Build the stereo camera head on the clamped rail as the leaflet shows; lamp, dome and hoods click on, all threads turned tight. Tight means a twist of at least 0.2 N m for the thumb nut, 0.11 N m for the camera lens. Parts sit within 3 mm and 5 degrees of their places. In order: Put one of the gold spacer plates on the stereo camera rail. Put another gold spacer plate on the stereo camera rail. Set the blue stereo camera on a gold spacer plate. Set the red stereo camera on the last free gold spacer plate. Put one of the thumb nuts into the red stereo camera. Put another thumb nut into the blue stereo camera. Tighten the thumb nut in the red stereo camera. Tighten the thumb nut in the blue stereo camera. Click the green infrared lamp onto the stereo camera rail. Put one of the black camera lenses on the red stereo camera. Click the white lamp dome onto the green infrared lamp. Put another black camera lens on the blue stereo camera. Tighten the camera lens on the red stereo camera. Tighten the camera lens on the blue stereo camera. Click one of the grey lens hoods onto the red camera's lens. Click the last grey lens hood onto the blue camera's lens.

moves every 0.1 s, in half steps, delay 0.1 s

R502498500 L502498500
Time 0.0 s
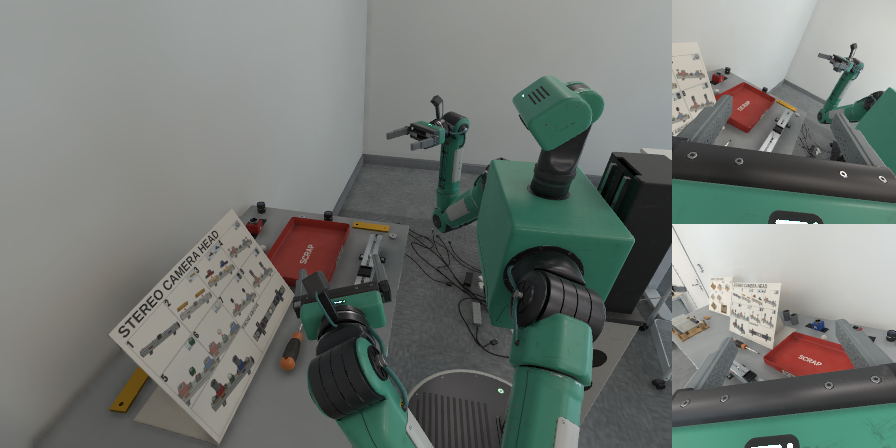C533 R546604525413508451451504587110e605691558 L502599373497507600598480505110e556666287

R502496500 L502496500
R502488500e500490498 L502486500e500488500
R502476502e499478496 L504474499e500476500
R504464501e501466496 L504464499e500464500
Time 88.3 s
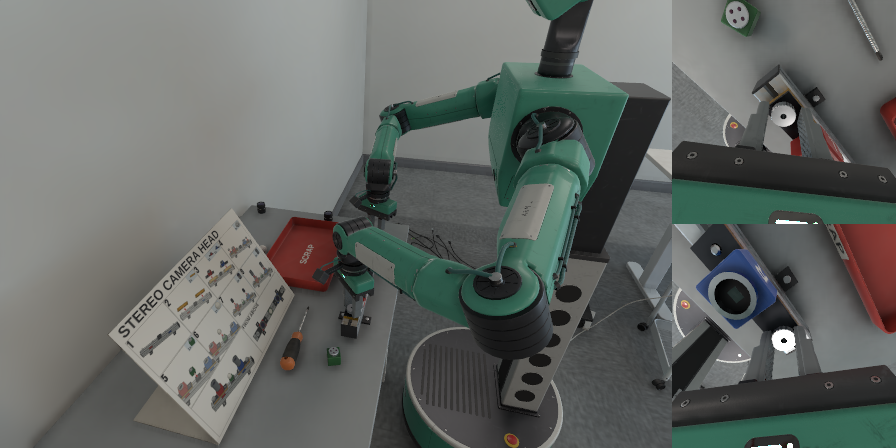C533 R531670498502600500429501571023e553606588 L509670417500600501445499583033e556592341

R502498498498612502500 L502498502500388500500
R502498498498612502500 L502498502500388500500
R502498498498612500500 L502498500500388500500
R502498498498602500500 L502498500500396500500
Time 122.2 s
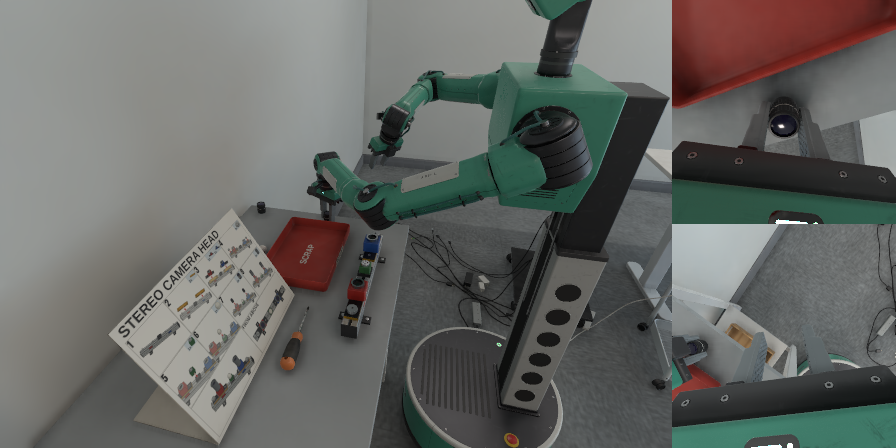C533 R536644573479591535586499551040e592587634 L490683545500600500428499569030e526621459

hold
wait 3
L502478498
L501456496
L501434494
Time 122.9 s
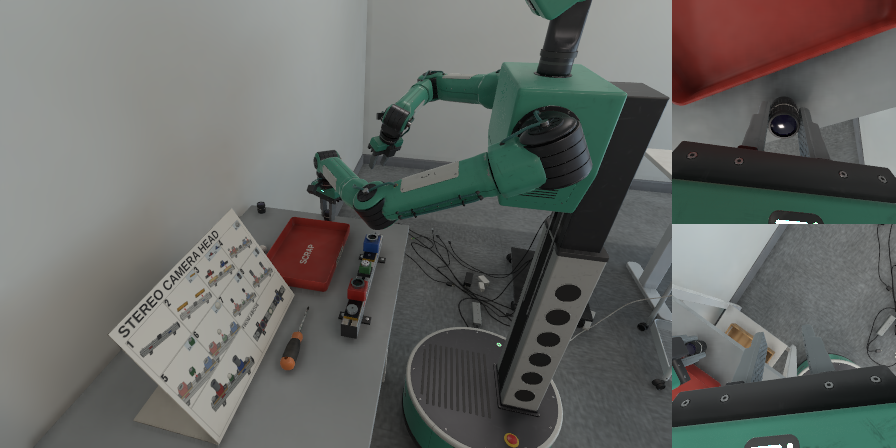C533 R536644573479591535586499551040e592587634 L490681545499600500428499569030e526620459

L500420490
L498414474
L495414454
L489426435
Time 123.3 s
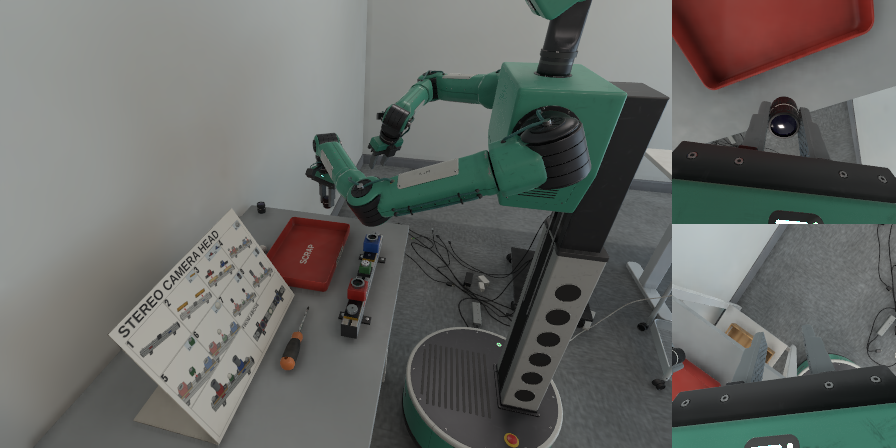C533 R536644573479591535586500551040e592587634 L490664541499600500428499569030e521615455

L487438421
L486448411e482496426
L487456407
L488462411500500500500e483482420
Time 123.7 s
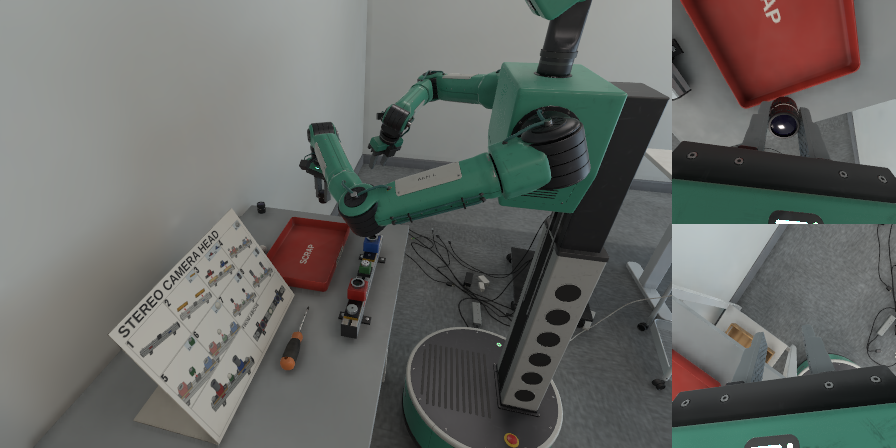C533 R536644573479591535586499551040e592587634 L487652525499600501428499569030e516613440

L488464417e481468422
L489470431e488474439
L492476449
L497486472
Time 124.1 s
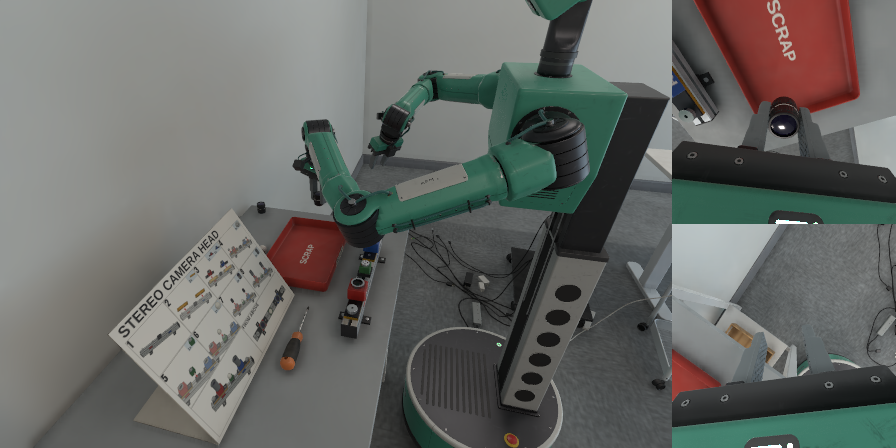C533 R536644573479591536586500551040e592587634 L484645509499600501428499569030e513608423

L500494488
hold
hold
hold
B500500506
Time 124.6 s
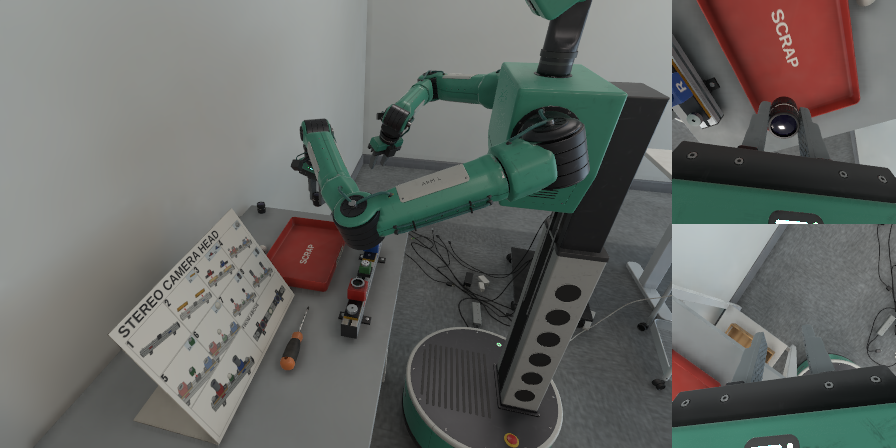C533 R536644573479591535586499551040e592587634 L484644507499600501428499569030e513608420

B500500516
B500500528
B500500538
B500500548
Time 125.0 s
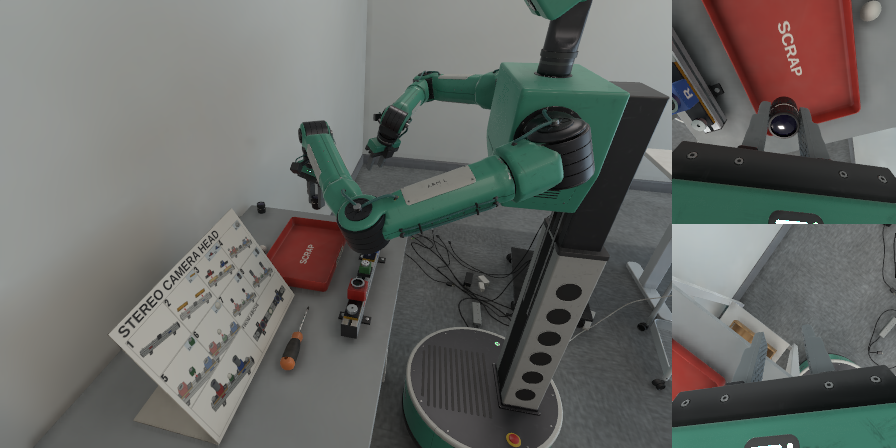C533 R532644568478591534583500555040e585587632 L483644500499600500425499566030e516607415

B500500558
B500500565
B500500571
B500500575
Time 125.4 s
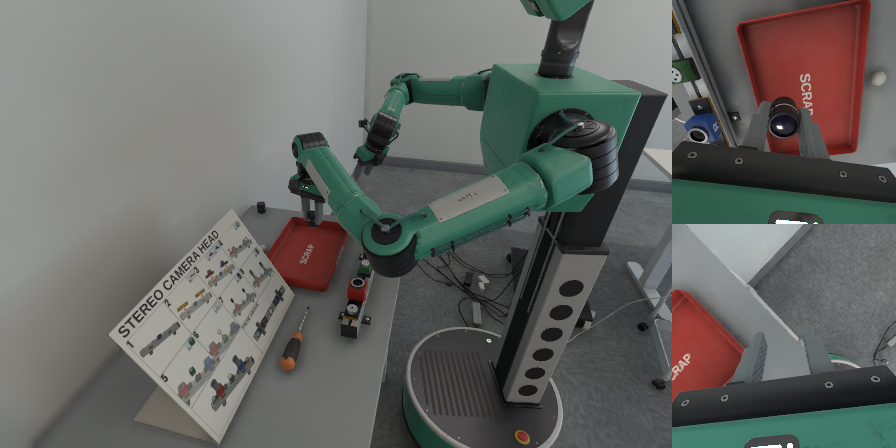C533 R519644549472591530573500568040e561587621 L482644474499600500415499553030e529608395

B500500579
B501500579
B501500579
B500500575
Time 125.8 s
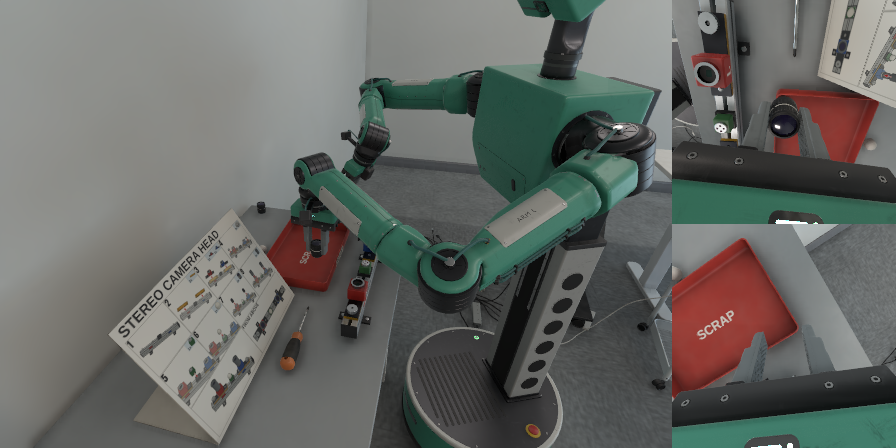C533 R507644520466591523556499583040e531587599 L488644438499600500405499532030e551608372

B500500571
B500500565
B500500557
B500500549
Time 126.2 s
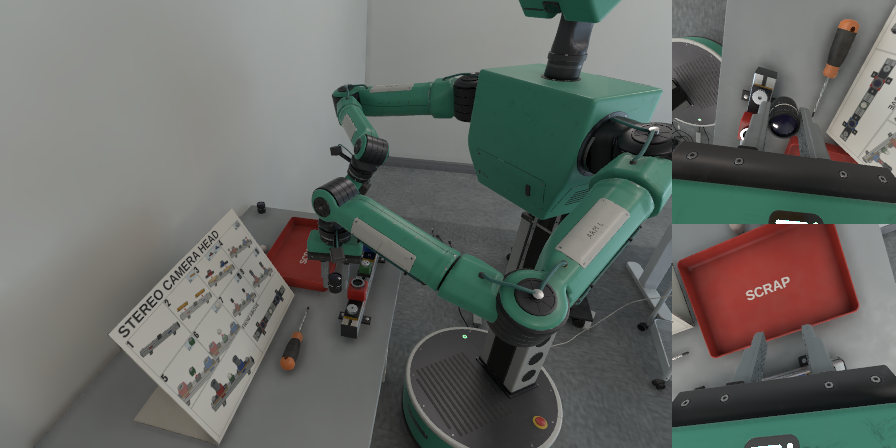C533 R501644491462591516537499593040e508587574 L500644407499600500401499511030e576608356

B500500539
B500500528
L502498502 B500500516
hold
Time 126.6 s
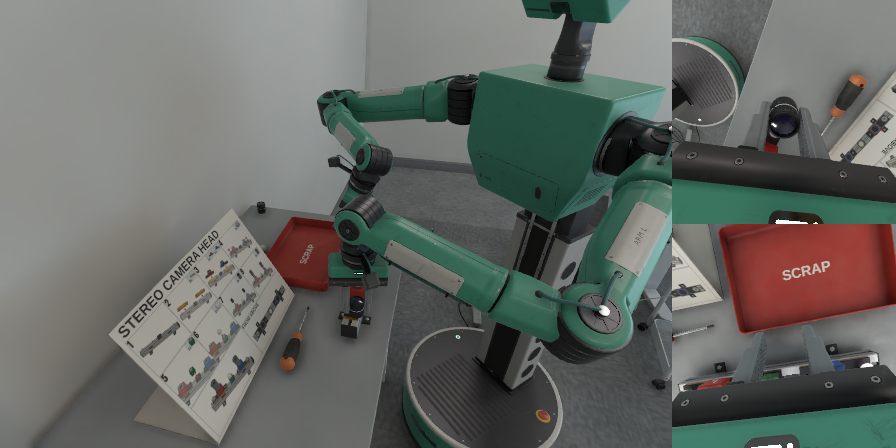C533 R501644474460591511525499597040e498587557 L510644390499600500400499499030e592608349

hold
hold
hold
hold
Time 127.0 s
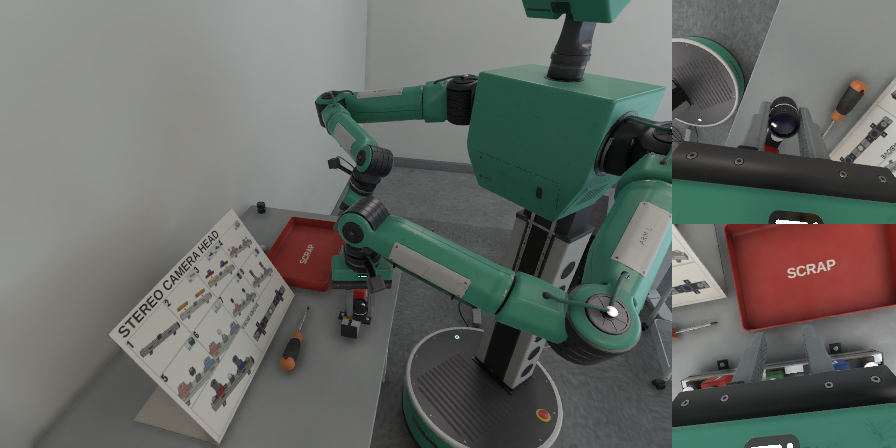C533 R501644473460591510524499597040e497587556 L511644389499600500400499498030e593608349

R481510509
R455522524
R435534535
R423540539500500502511
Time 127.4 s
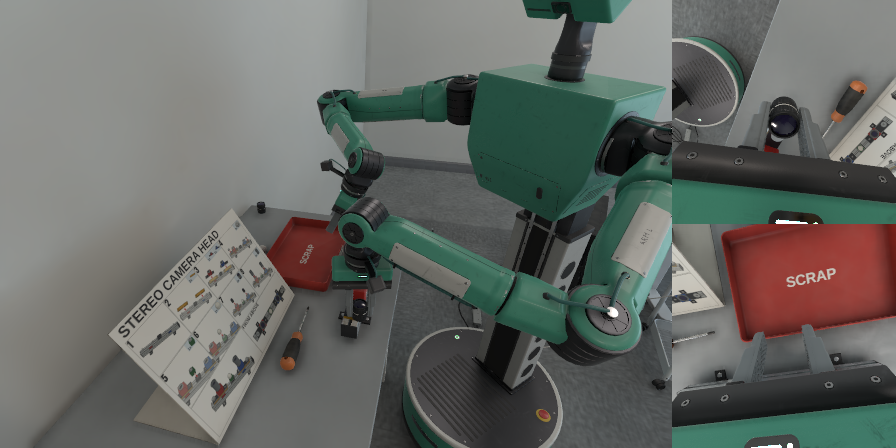C533 R493649477460591511525499597040e500588562 L511644389499600500400499498030e593608349

R417542540
R415542540
R417542540e512498526
R418544542500500502500
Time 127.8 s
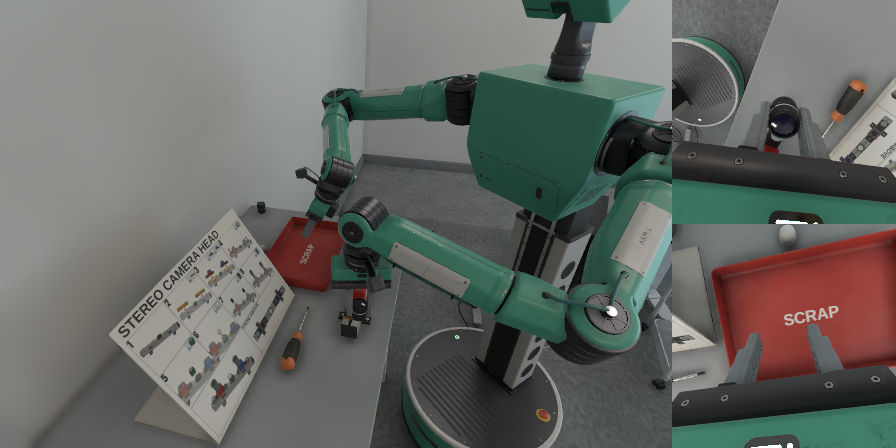C533 R476657484460591511525499597051e503588569 L511644390499600500400499498030e593608349

R417542540499500504500
R419542539
R421538537500500502500
R425538537
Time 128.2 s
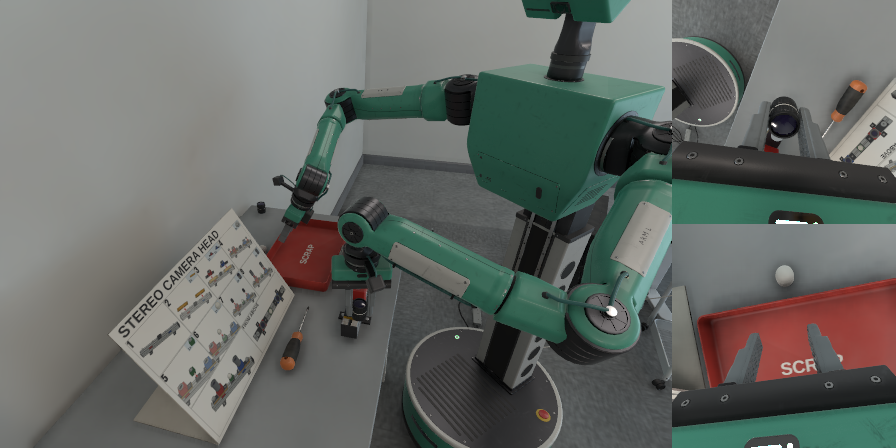C533 R458667493459591511525500597051e505589573 L511644390499600500400499498030e593608349

R438530530500500502500
R455520522
R477510510
hold
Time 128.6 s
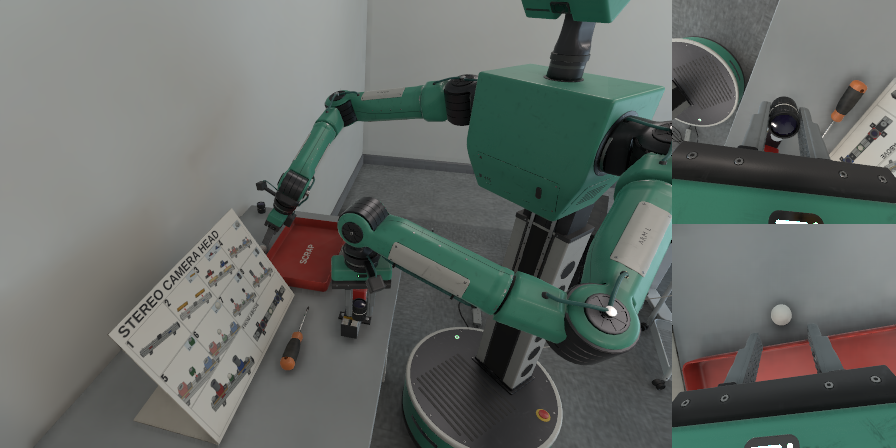C533 R445674499459591511525500597051e505591573 L511644390499600500400499498030e593608349

hold
hold
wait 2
R502496498
R503496495e495494493
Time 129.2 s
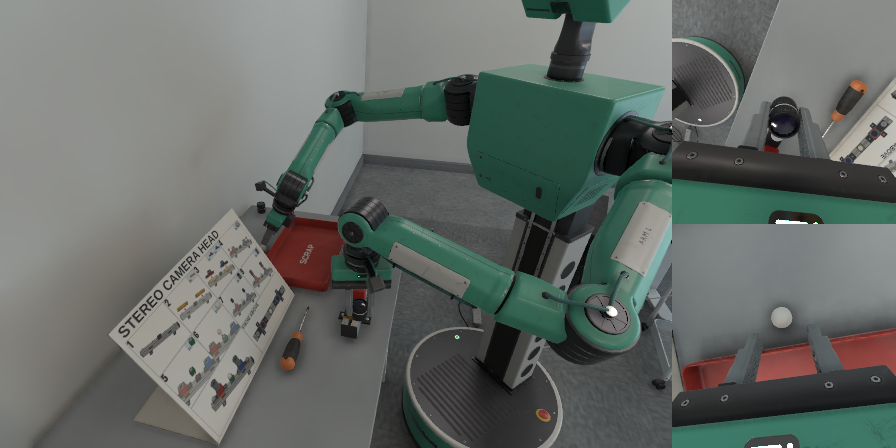C533 R445674499459590511525500597051e505591572 L511644390499600500400499498030e593608349

hold
R504496497
hold
hold
R492518501
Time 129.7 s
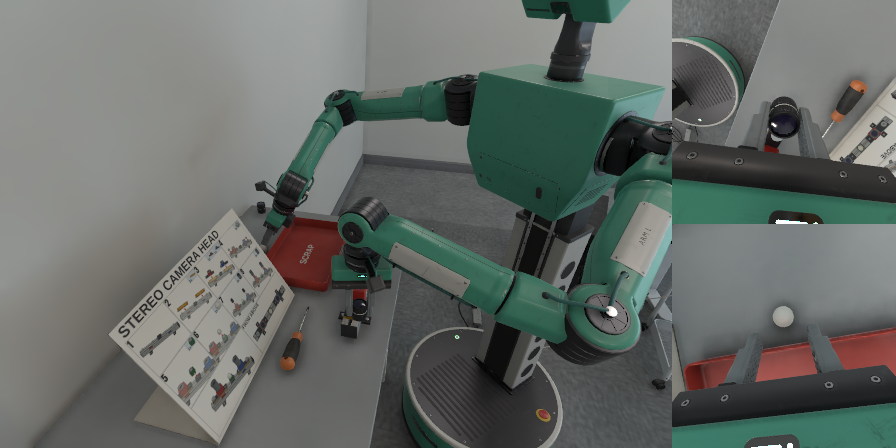C533 R445674498459590511525500597051e504590572 L511644390499600500400499498030e593608349

R482538503
R481542505
R483536505
R487528504
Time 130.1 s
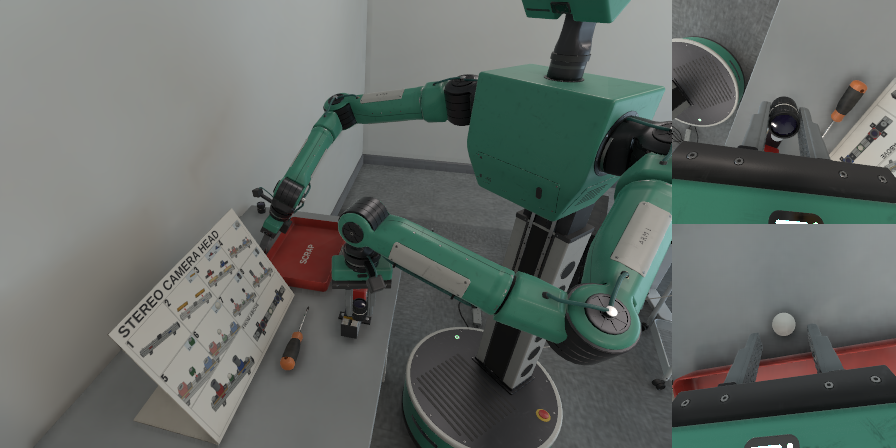C533 R442680499459590511525500597051e504593569 L511644389499600500400499498030e593608349

R492522503
R498510500
hold
R502498500
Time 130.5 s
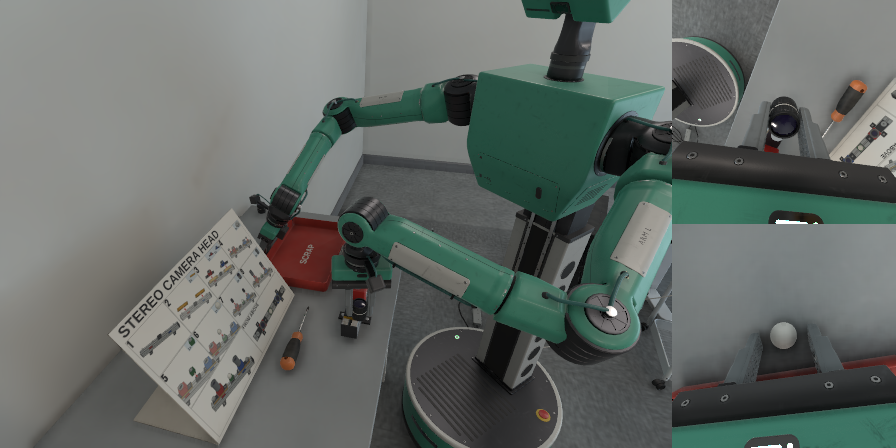C533 R440686499459590511525500597051e503595568 L511644390499600500400499498030e593608349

R502498500500500502460
R502496500500500502460
R504496499500500500460
R504496499500500500490
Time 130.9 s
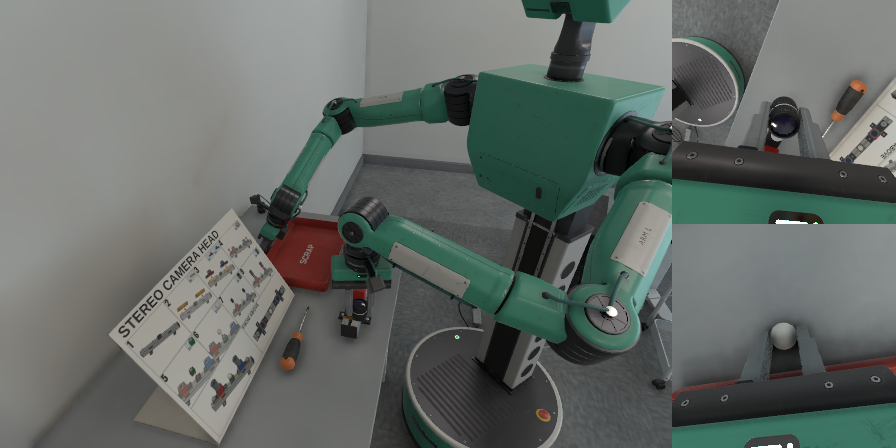C533 R439686499458590511525500597028e504596568 L511644390499600500400499498030e593608349

R502498500500500500490
R502498500500500500490
hold
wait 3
R504474499
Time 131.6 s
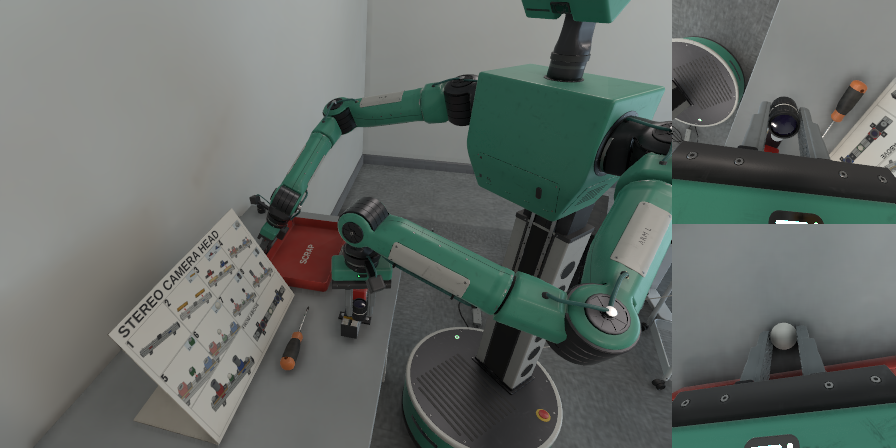C533 R439686499458590511525500597028e504596567 L511644390499600500400499498030e593608349

R504448499500498500500
R509422494500484500500
R520410489500470500500e507460529
R546416474500458500500e512460535
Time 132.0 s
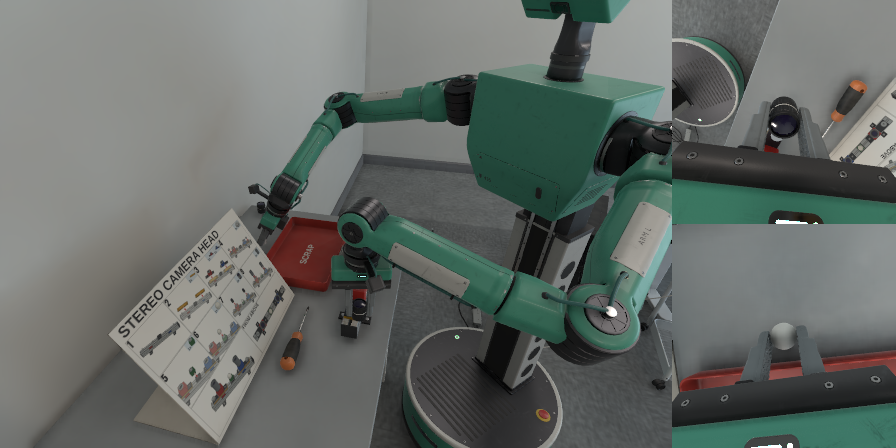C533 R440674498458590508517500598028e504592571 L511644390499600500400499498030e593608349

R572432458500448500500
R591456449500438500500
R600476445500434500500
R604486443500432500500
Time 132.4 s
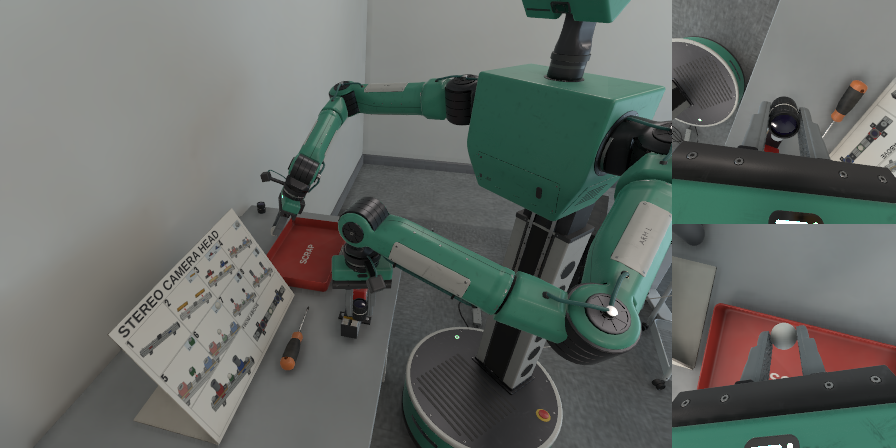C533 R459661489458590487471500596028e509585581 L511644389499600500400499498030e593608349

R604490441500430500500e506492511
R604490443500428500500e503494504
R606490444500428498500e500496500
R609490446500430498500e495496493
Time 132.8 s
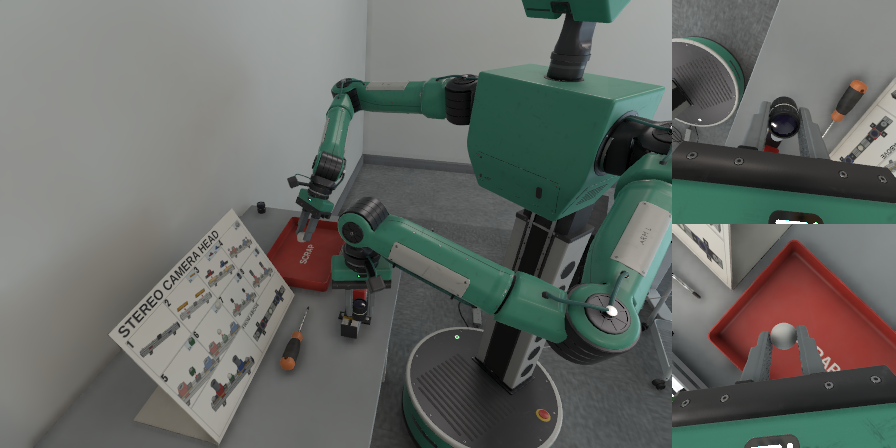C533 R478659478468590470432500573028e510583583 L511644390499600500400499498030e593608349

R609490446500432500500
R611490446500434500500
R609492446500436498500
R607494448500442498500
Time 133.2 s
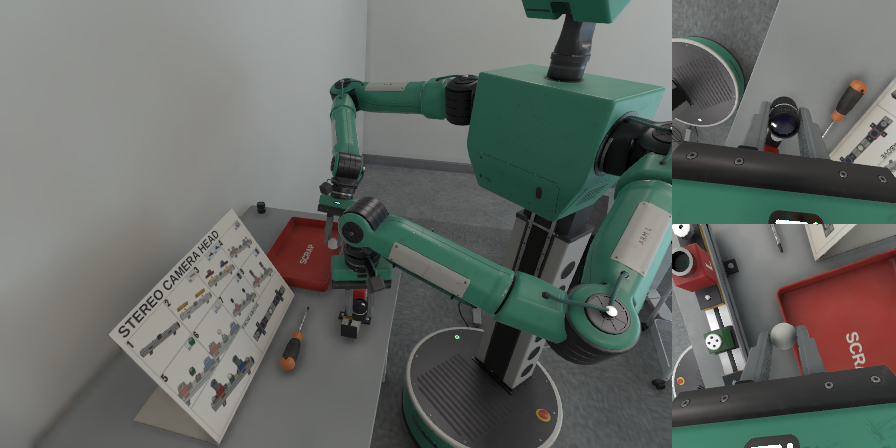C533 R500657467486590458405500532028e509583581 L511644390499600500400499498030e593608349

R601498451500452498500e472506452
R577512465500466500500e476508455
R547524478500480500500
R525520490
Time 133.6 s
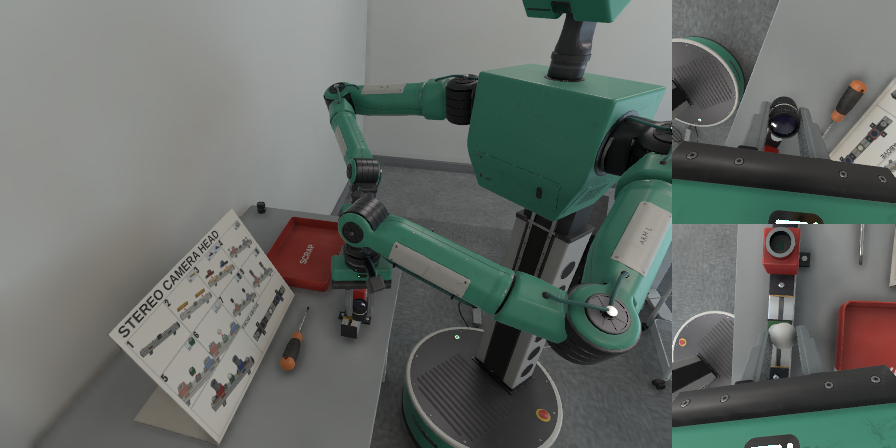C533 R518659459500590456400500501028e504585573 L511644389499600500400499498030e593607349

R510506498500498500500
hold
hold
R502504498502500500500
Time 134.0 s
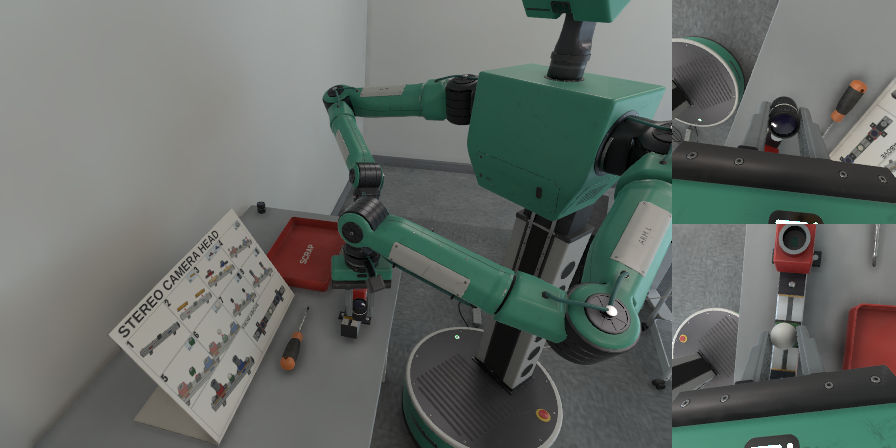C533 R520660458501590456400501499028e503586571 L511644390499600500400499498030e593607349

R500510498
R502512500
R502510500
R504510499
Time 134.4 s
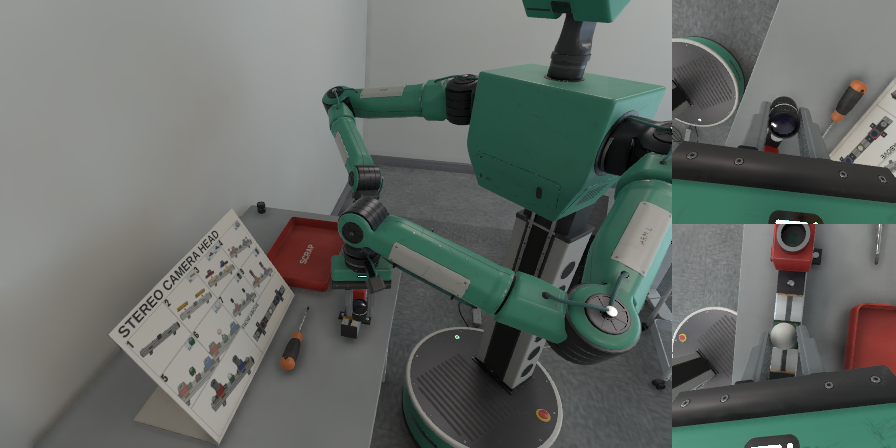C533 R520663458502590457400501499028e503587570 L511644389499600500400499498030e593607349

R504510499
hold
R502500500
hold
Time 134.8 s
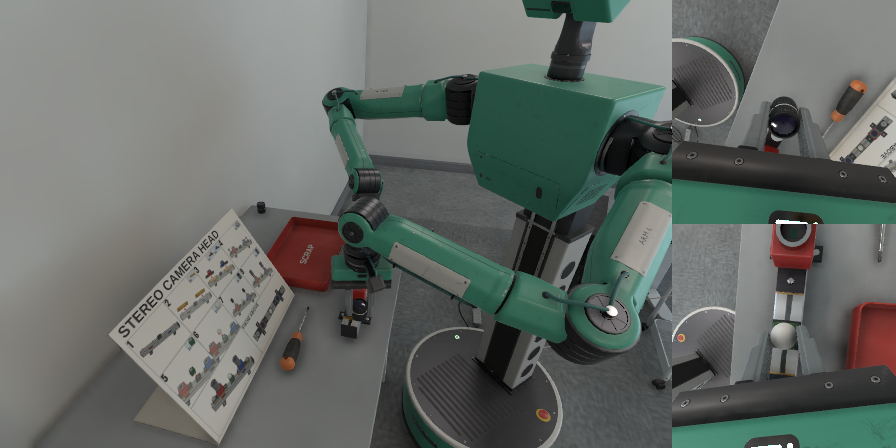C533 R520665458502590457400501499028e503588570 L511644389499600500400499498030e593607349

hold
R502504500
R502510498
R502516500
R502524500
R502524500
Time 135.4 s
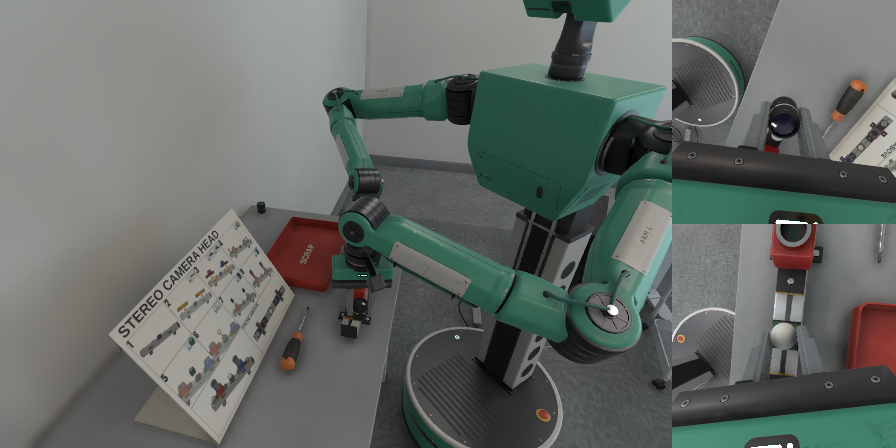C533 R520665458501590456400501498028e503589570 L511644390499600500400499498030e593607349

hold
hold
hold
R502512500
R502506500
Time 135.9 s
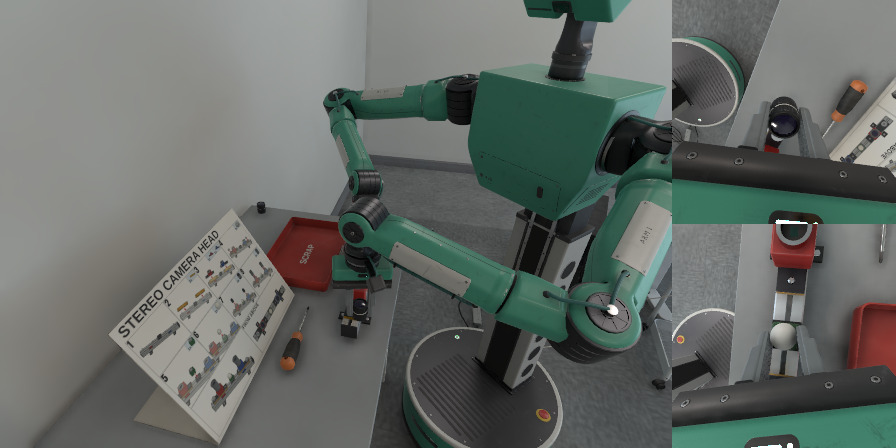C533 R520666458502589455400501498028e503589570 L511644390499600500400499498030e593608349

R502500500
R502496500
hold
hold
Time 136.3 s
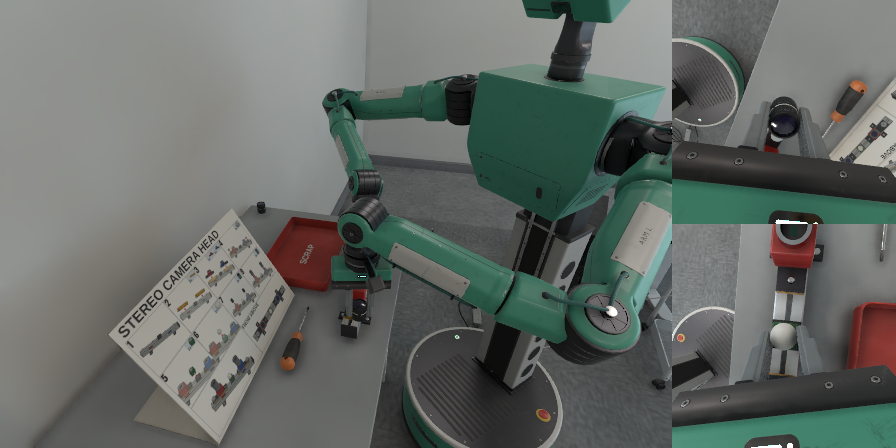C533 R520666458502590457400501498028e503589570 L511644389499600500400499498030e593608349

R502496498498500500515 L504500528500494500500e488486504
R502492500 L505506558500486500500e478486514
R501474504 L505508582500478500500
R494458511 L508510596500472500500
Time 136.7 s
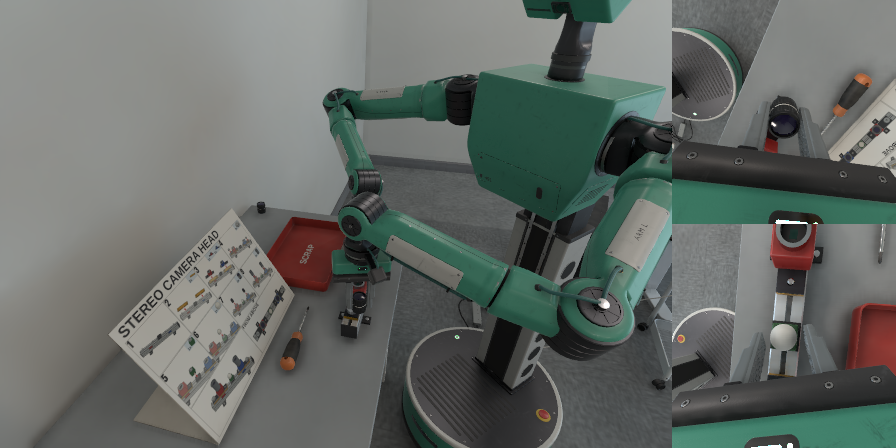C533 R520665458502590456400501498043e503589570 L511645397499600500400499491030e591606350

R471460535504498501500e512462535 L509512604500468500500
R446472564506494501500 L507512604502468500500
R432488580508492501500 L507514602502470500500
R429500587510490500500 L507520594500472500500
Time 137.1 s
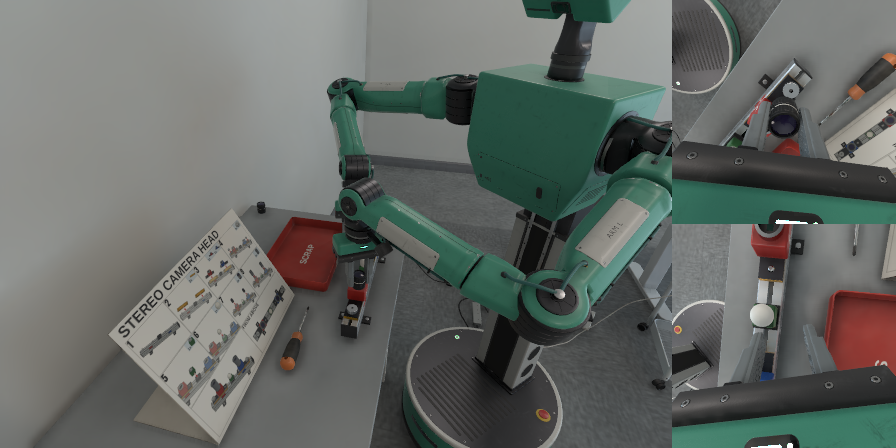C533 R511657467502591458400501495043e507582578 L512648419500600500405500468030e584610360

R427504587510488500500 L507528566500482500500
R429504585510488500510 L505532534502490500500
R431504584512488502500 L504520512
R431504584513486504500
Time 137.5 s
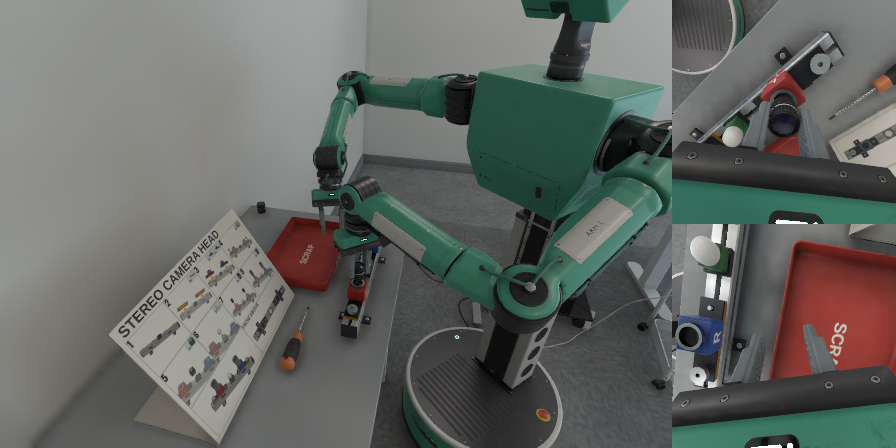C533 R495659486506594465401501487052e515579590 L513654432500600500410500457030e580615370

R427506589513486504500e515486518
R427506589512486502500e510490511
R427504589515486504500
R427504589515484504500
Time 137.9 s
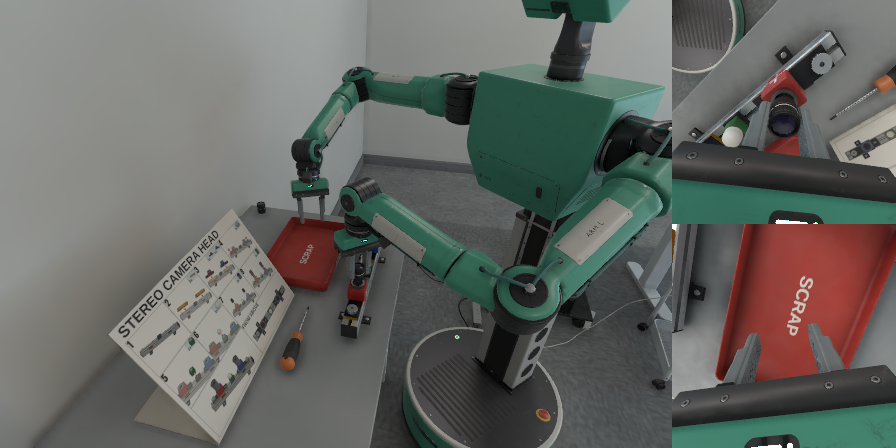C533 R477660507507597476403501475053e520577596 L513654432500600500410500457030e580616370

R429504587513484504500
R427504589513486506500 L504498499
R429504587513486506500
R427504587513486506500
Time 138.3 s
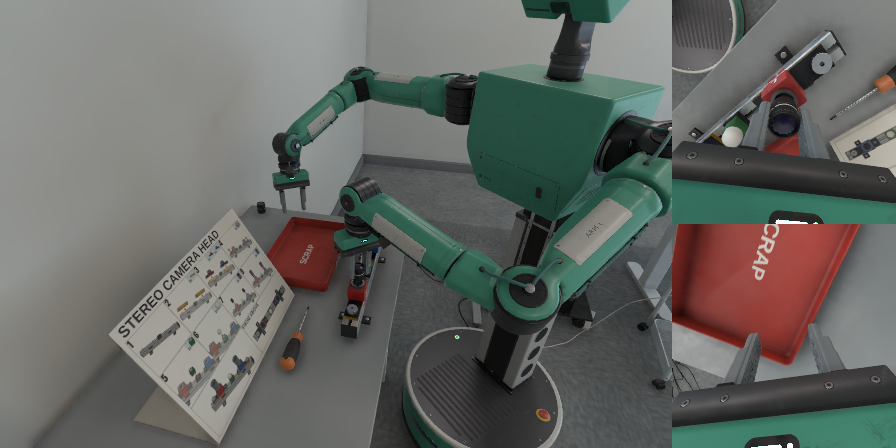C533 R463661523507598484406501466053e521577596 L513654432500600501410500457030e580616370

R427504587513486506500e483496484
R427502587513486506500
R427500585511488506500
R427502587511488504500
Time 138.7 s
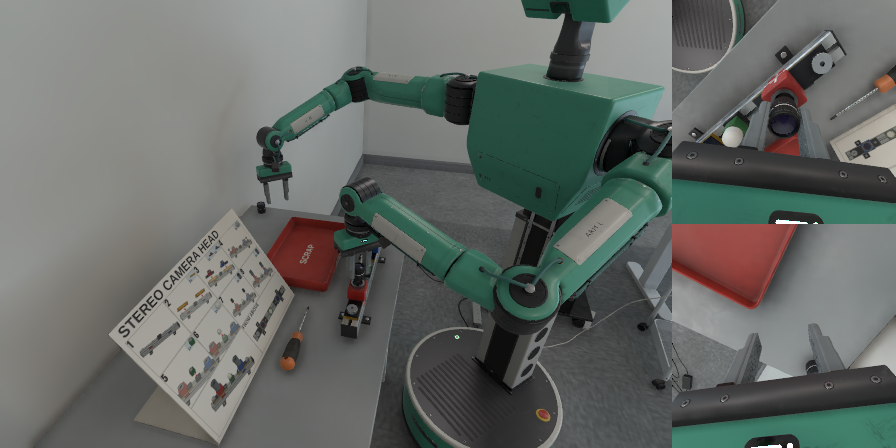C533 R446663542505600492410501456053e519576594 L513654432500600500410500457030e580616370

R429506585509490505500
R433510576509490505500
R452520556507494505500
R471528533505496505500
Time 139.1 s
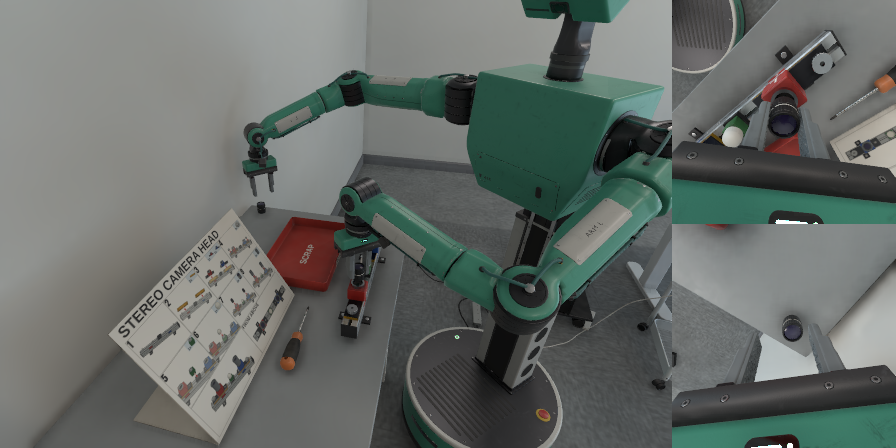C533 R431665559503600498414501449053e514578589 L513654432500600500410500457030e580616370

R488520514
R498504502
hold
hold
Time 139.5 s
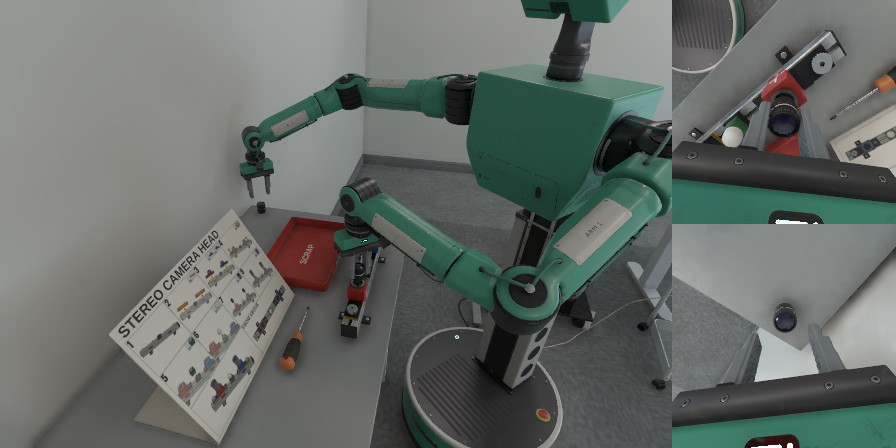C533 R428669562501600499414500449053e512580586 L513654432500600501410500457030e580616370

hold
hold
L502498498
hold
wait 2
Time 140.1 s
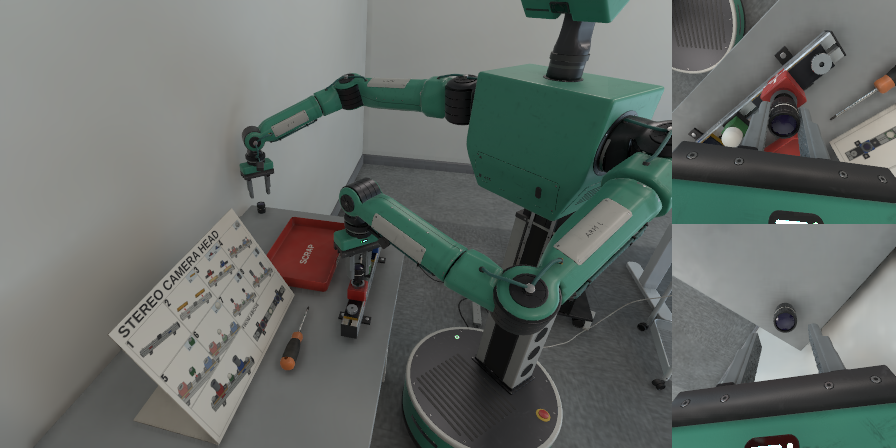C533 R428669562501600499414500449053e512580587 L512654432500600501410500457030e580616370

R502522498 L504502499
R499546496 L504508499498500500500
R501554496 L504512499
R502548498500500500500 L502510500
